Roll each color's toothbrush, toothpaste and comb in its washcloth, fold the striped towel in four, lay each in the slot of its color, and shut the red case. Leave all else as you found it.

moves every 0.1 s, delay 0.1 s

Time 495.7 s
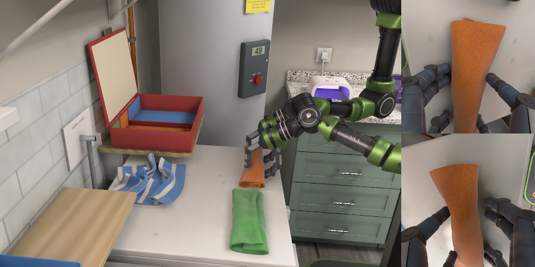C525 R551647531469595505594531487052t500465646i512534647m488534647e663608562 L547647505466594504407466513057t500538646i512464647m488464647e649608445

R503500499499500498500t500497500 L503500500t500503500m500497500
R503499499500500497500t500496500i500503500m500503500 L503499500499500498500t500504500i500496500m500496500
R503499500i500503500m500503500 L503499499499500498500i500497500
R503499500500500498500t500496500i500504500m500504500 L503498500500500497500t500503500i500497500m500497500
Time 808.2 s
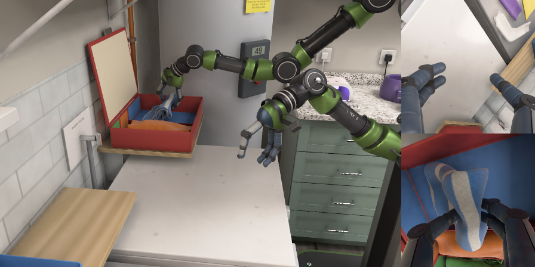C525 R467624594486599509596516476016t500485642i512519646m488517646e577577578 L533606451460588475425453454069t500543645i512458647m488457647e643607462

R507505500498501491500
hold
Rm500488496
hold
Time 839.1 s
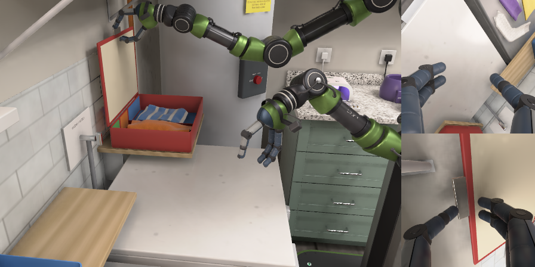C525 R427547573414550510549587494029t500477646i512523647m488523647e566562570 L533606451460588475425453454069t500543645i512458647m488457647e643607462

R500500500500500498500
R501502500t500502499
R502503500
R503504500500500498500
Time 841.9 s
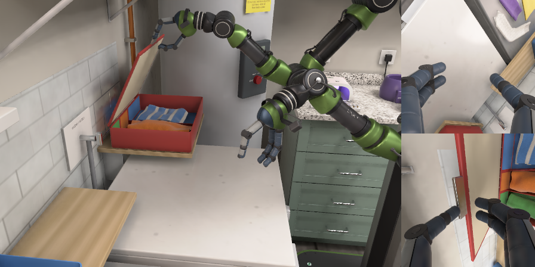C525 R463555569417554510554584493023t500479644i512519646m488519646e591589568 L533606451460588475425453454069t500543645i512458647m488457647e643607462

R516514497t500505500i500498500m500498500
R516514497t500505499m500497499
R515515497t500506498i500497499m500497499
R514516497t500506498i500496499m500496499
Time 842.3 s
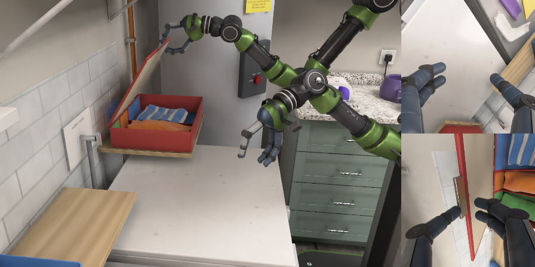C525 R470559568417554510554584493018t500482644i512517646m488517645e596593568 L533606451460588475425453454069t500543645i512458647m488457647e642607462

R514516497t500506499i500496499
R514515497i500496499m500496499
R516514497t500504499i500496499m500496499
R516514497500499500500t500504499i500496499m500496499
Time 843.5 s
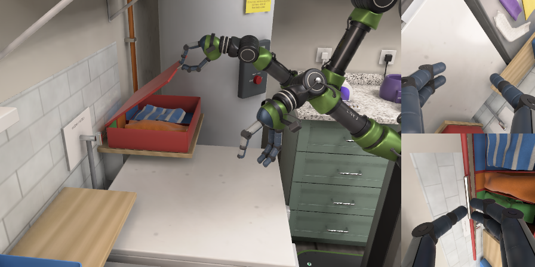C525 R485575565416553510552585494008t500488644i512513646m488512646e616603569 L533606451460588475425453454069t500543645i512458647m488457647e643607462

Rt500498501
hold
R501500500i500499500
R502502500
R502504500500500501500m500500499
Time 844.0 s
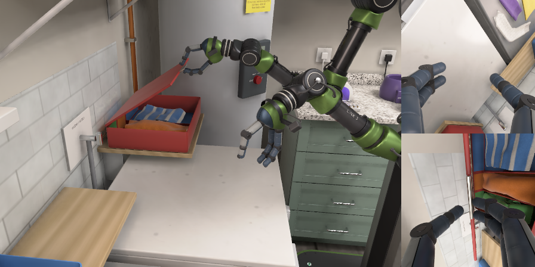C525 R485576565415552510552585494014t500484645i512515647m488515647e617603569 L533606451460588475425453454069t500543645i512458647m488457647e643607462

R503506500
R503507500
R503508500500500501500i500499499
R503509500
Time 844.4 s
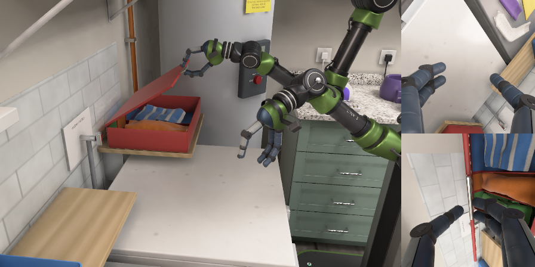C525 R486578565415552510551586494014t500484645i512515647m488515646e619604569 L533606451460588475425453454069t500543645i512458647m488457647e643607462

R504509499500500502500
R505509499500500502500
R506510499500500502500
R507511500500500502500
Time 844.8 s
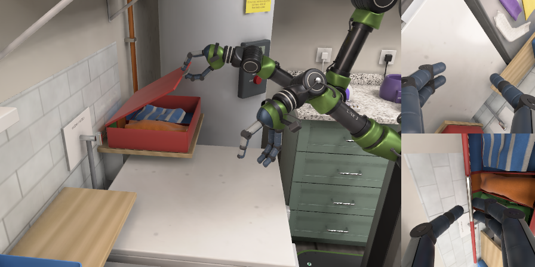C525 R487582565414550510550587494013t500484645i512514646m488515646e622605569 L533606451460588475425453454069t500543645i512458647m488457647e643607462

R507512500500500502500
R508512499500500502500
R507511499500500502500
R507512499500500502500
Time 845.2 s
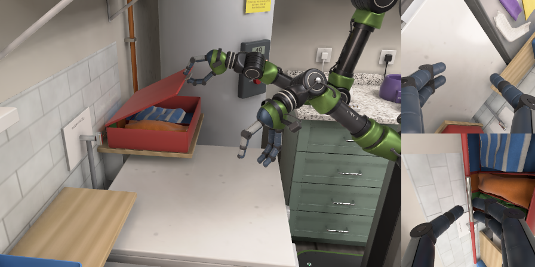C525 R489586565413548510548588494013t500484645i512514646m488515646e626606570 L533606451460588475425453454069t500543645i512458647m488457647e643607462

R507512500
R507512500500500502500
R506511500
R506511500501500502500i500499500
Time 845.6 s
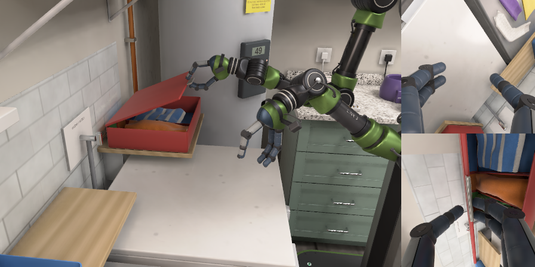C525 R491590565412546510546589494013t500484645i512515646m488515646e630606570 L533606451460588475425453454069t500543645i512458647m488457647e643607462

R505511500
R505512499
R505512500500500501500
R505512499500500502500
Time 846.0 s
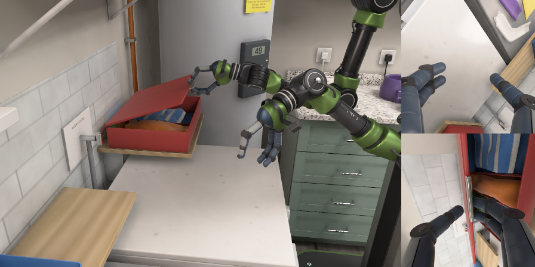C525 R493595564411545511545589495013t500484645i512515647m488515646e633607571 L533606451460588475425453454069t500543645i512458647m488457647e643607462

R505512500
R505512499500500502500
R504512500
R504512500500500502500
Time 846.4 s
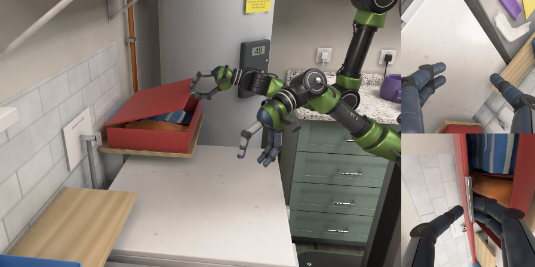C525 R494599564410543511543590495013t500484645i512515647m488515646e636607571 L533606451460588475425453454069t500543645i512458647m488457647e643607462

R504512500
R504512500
R504512500500500501500
R503511500500500502500
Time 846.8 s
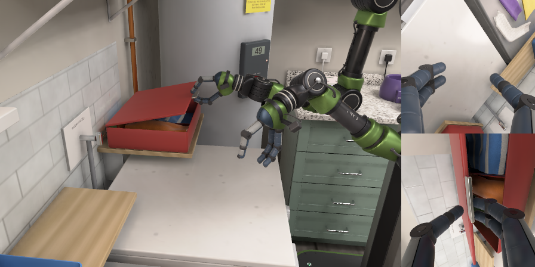C525 R495603564410542511542591495013t500484645i512515647m488515646e637607571 L533606451460588475425453454069t500543645i512458647m488457647e643607462

hold
hold
hold
hold
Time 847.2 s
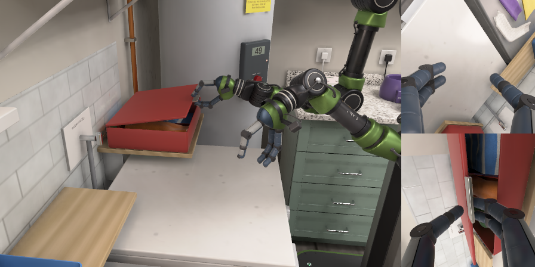C525 R495606564409541511540591495013t500484645i512514647m488515646e638608572 L533606451460588475425453454069t500543645i512458647m488457647e643607462

Ri500498500
hold
R500499499
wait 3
R501500500m500499501
R501502500
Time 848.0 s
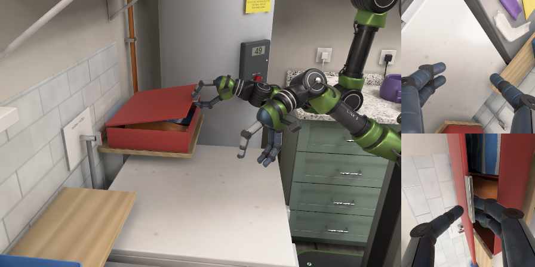C525 R495606564409540511540591495013t500484645i512514647m488515646e638607572 L533606451460588475425453454069t500543645i512458647m488457647e643607462

R502504500i500498499
R502506500m500499500
R503506500501500501500i500499499
R503506500
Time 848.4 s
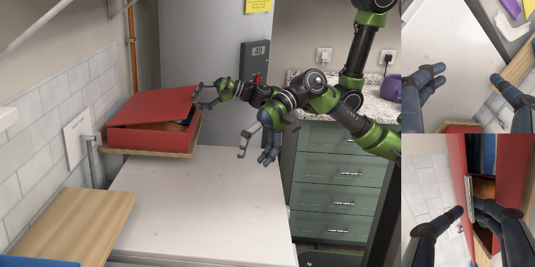C525 R495608564409540511540592495013t500484645i512514647m488514647e638608572 L533606451460588475425453454069t500543645i512458647m488457647e643607462

R503506500
R502506500500500501500
R502506500
R503506500500500502500
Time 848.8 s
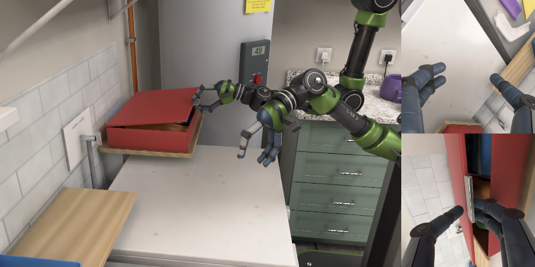C525 R496611564409539511539592496013t500484645i512514646m488514647e639608572 L533606451460588475425453454069t500543645i512458647m488457647e643607462

R503506500
R503506500
R502506500500500501500
R502507500
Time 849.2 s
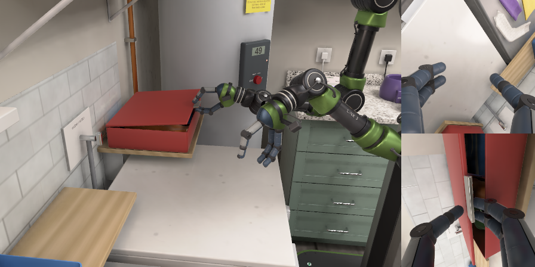C525 R496613564408538511538593496013t500484645i512514646m488514647e639608572 L533606451460588475425453454069t500543645i512458647m488457647e643607462

R502507500500500501500
R502506500500500501500
R502506500
R502505500500500501500
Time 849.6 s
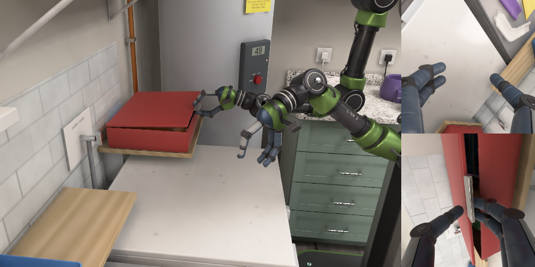C525 R497615564408537511537593496013t500484645i512514646m488514647e640608572 L533606451460588475425453454069t500543645i512458647m488457647e643607462

R502505500500500502500
R501504500
R501504500
R501503500
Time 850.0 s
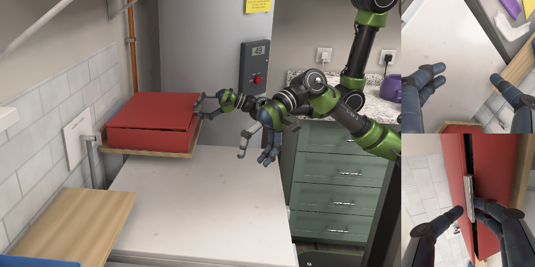C525 R497617564407535511535594496013t500484645i512514646m488514647e640608572 L533606451460588475425453454069t500543645i512458647m488457647e643607462

R501503500
R501503500
R501503500
R501503500500500501500
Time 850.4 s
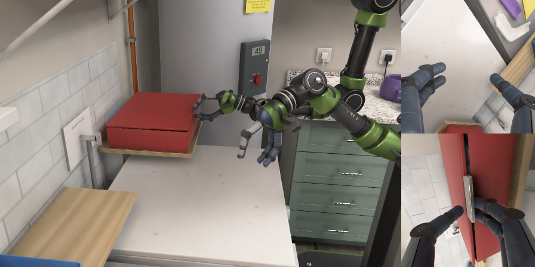C525 R497619564407535511535594496013t500484645i512514646m488514647e639608572 L533606451460588475425453454069t500543645i512458647m488457647e643607462

R501502500
R501501500
R501501500i500499500
hold
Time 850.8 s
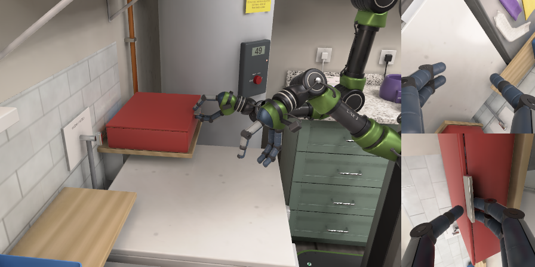C525 R497620564407535511534594496013t500484645i512514646m488514647e639608572 L533606451460588475425453454069t500543645i512458647m488457647e643607462

Ri500500501
Ri500501500
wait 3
R501500500
R501501500
hold
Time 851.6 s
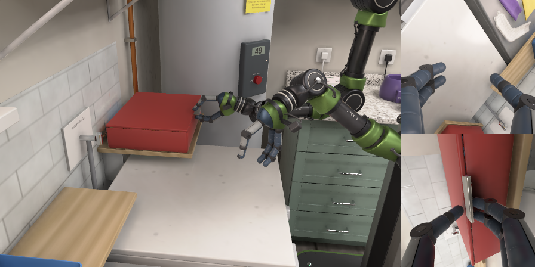C525 R497620564407535511534594496013t500484645i512514646m488514647e639608572 L533606451460588475425453454069t500543645i512458647m488457647e643607462

R501501500
R501501500
R501502500
hold
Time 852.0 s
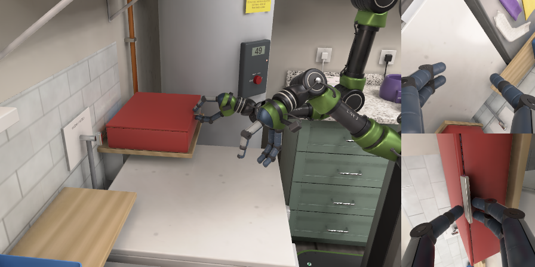C525 R497621564407535511534594496013t500484645i512514646m488514647e639608572 L533606451460588475425453454069t500543645i512458647m488457647e643607462

R501501500
R501501500
R501502501
R501502501t500501500
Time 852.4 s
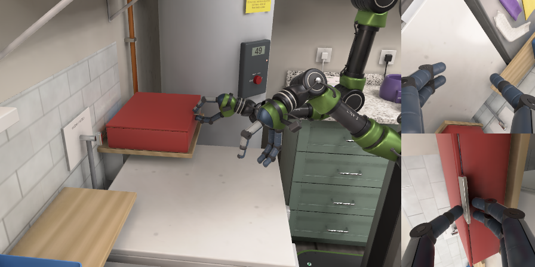C525 R497621564407534511534594496014t500484646i512514646m488514647e639608572 L533606451460588475425453454069t500543645i512458647m488457647e643607462

R501502501
R501502500t500502500
R501503500
Rt500503499
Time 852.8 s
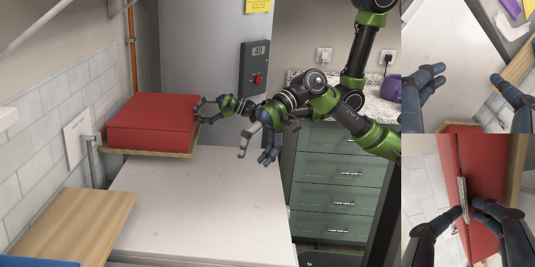C525 R497622564407534511534594496015t500482646i512514646m488514647e639608572 L533606451460588475425453454069t500543645i512458647m488457647e643607462

R501499500t500504499
R500499500
Rt500505499
hold
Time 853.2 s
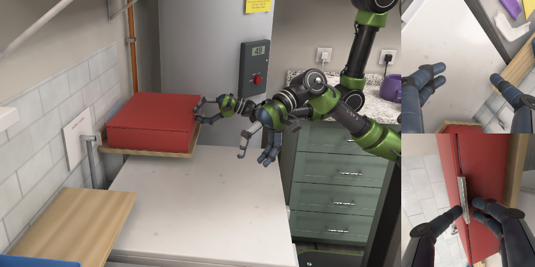C525 R497621564407534511534594496014t500484646i512514646m488514647e639608572 L533606451460588475425453454069t500543645i512458647m488457647e642607462

Rt500504499
hold
Rm500501499
R502500501
Rt500502499i500502500m500502500
R504499500t500501498
R505499500501500500500t500499498i500503500m500503500
R506498499t500499499
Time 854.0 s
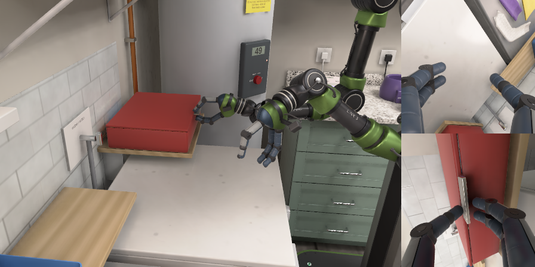C525 R497621564407534511534594496015t500484645i512516646m488516647e640608572 L533606451460588475425453454069t500543645i512458647m488457647e643607462

R507498500t500496500i500504500m500504500
R507497499t500495501
R508497499t500493501i500505500m500505500
R509496499500501499500i500504500m500504500
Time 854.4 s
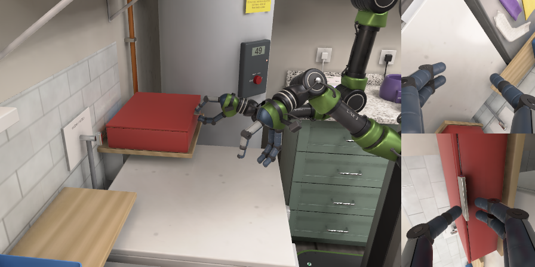C525 R499621563407534511534594497023t500480645i512520646m488520647e642608572 L533606451460588475425453454069t500543645i512458647m488457647e643607462

R511497499t500495500i500505500m500505500
R512497499500500498500t500495500i500505500m500505500
R513497498t500495500i500505500m500505500
R513496498500500498500t500494500i500506500m500506500
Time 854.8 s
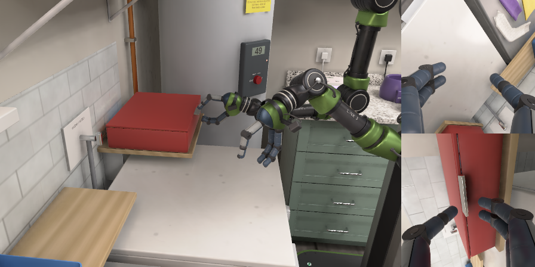C525 R503620563407536512536593496035t500473645i512525647m488525647e646608573 L533606451460588475425453454069t500543645i512458647m488457647e643607462

R514496498499500498500
R514495498499500498500t500494500i500506500m500506500
R514494498499500498500
R514493498500500497500t500493500i500507500m500507500
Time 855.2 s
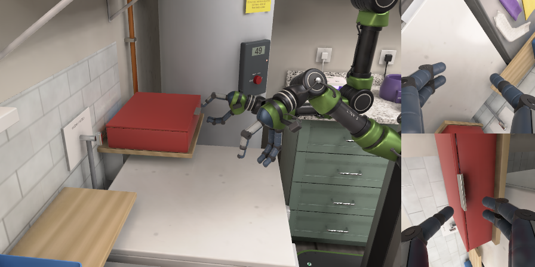C525 R507619562408538511538592496048t500467645i512532647m488532647e650608574 L533606451460588475425453454069t500543645i512458647m488457647e643607462

R515492499500500496500t500496500i500505500m500505500
R515491499500500495500t500492500i500508500m500508500
R516491498499500495500t500496500i500505500m500505500
R515490497499500495500t500491500i500509500m500509500
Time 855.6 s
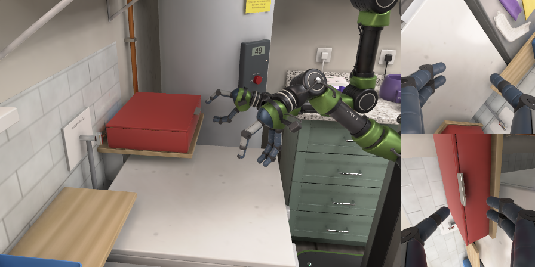C525 R512616562410543511543590495062t500460645i512539647m488539647e654608575 L533606451460588475425453454069t500543645i512458647m488457647e643607462

R515490498499500495500t500496500i500504500m500504500
R515489498499500495500t500491500i500509500m500509500
R514489498500500495500t500496500i500504500m500504500
R514489498500500495500t500491500i500509500m500509500
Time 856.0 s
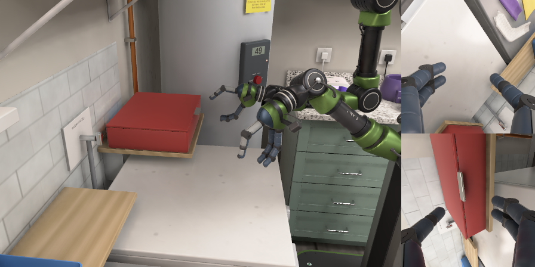C525 R517613561413549511548587494078t500452645i512547647m488547647e658607576 L533606451460588475425453454069t500543645i512458647m488457647e643607462

R513490499500500495500t500496500i500504500m500504500
R512490499499500495500t500491500i500509500m500509500
R512490499499500495500t500496500i500505500m500505500
R512490498499500495500t500491500i500509500m500509500
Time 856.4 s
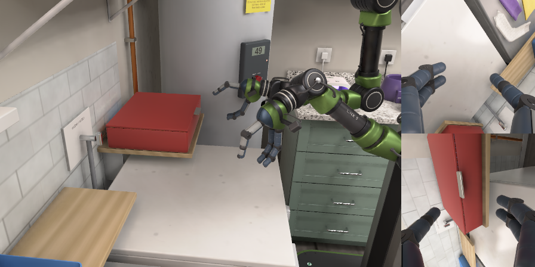C525 R521610560416554510554584494094t500444646i512555647m488555647e660607577 L533606451460588475425453454069t500543645i512458647m488457647e642607462

R512489498499500495500t500495500i500505500m500505500
R512489499499500494500t500491500i500509500m500509500
R511489499500500494500t500495500i500505500m500505500
R511489498500500494500t500492500i500508500m500508500
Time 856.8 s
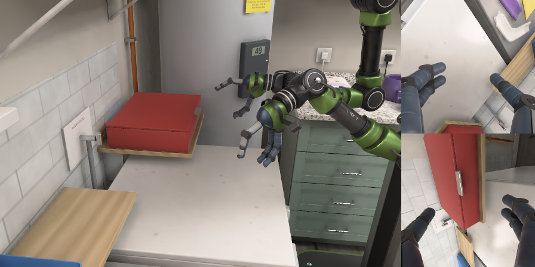C525 R525606560420560510559580493111t500435646i512564647m488564647e661607577 L533606451460588475425453454069t500543645i512458647m488457647e642607462

R510489498500500494500t500495500
R510489498499500494500t500493500i500508500m500508500
R509490499499500494500t500495500
R507493499
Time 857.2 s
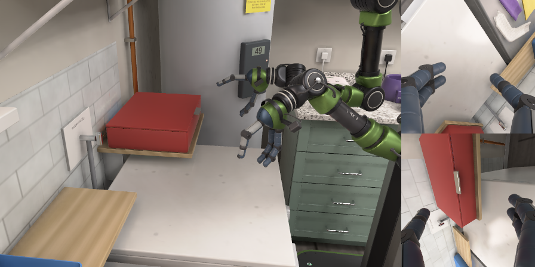C525 R529603559425565509565576493126t500427646i512573647m488573647e660607577 L533606451460588475425453454069t500543645i512458647m488457647e642607462

hold
hold
hold
hold
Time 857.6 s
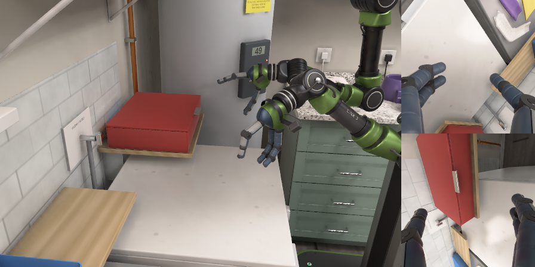C525 R530602559427567509567574492126t500425645i512574647m488574647e660607577 L533606451460588475425453454069t500543645i512458647m488457647e642607462

hold
hold
hold
hold
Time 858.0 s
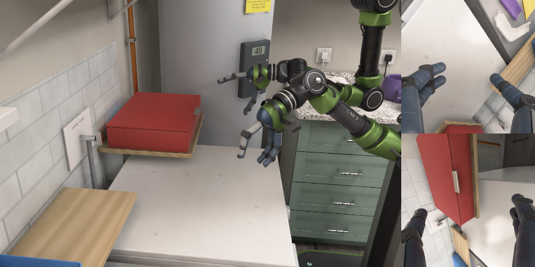C525 R530602559427567509567574492126t500425645i512574647m488574647e660607577 L533606451460588475425453454069t500543645i512458647m488457647e642607462

hold
hold
hold
hold
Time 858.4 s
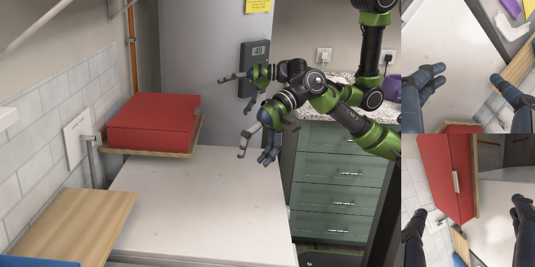C525 R530602559427567509567574492126t500425645i512574647m488574647e660607577 L533606451460588475425453454069t500543645i512458647m488457647e642607462

done
